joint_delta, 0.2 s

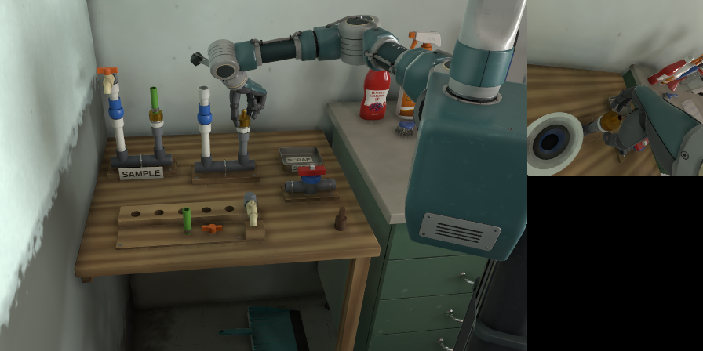R joints 89 55 -99 80 63 -106 130, 554 -423 185, 0 0 -100, -28 -96 0, 50, tips 14 13 124, 24 78 125, 6 78 125, -10 41 62, -22 39 56. Torso joints 738. Base. Camera 131 734 793, 25 -80 -54, -95 -32 3

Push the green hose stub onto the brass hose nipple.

R500499500497499501497499t501502500i500500500m500501500r500500502l500500502 B500500500
